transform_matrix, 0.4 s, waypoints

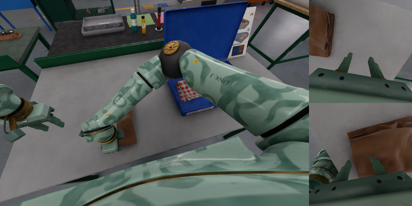R 288 112 34, 5 0 -100, 100 -6 5, 58. L 383 332 135, 1 -1 -100, -1 100 -1, 48. Base. Head -15 58. Camera 127 -18 556, 51 -14 -85, -26 -97 0
right matrix: 0.057 0.997 0.050 0.288 0.998 -0.057 -0.004 0.112 -0.002 0.050 -0.999 0.034; gripper: 0.058
left matrix: -1.000 -0.011 0.006 0.383 -0.012 1.000 -0.010 0.332 -0.006 -0.010 -1.000 0.135; gripper: 0.048
base: 0.000 0.000 0.000
head: -0.262 1.009

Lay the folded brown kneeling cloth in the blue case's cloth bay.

right matrix: 0.062 0.996 0.060 0.290 0.998 -0.062 0.000 0.112 0.004 0.060 -0.998 0.011; gripper: 0.051
left matrix: -1.000 -0.011 0.006 0.382 -0.012 1.000 -0.010 0.332 -0.006 -0.010 -1.000 0.135
head: -0.260 1.007
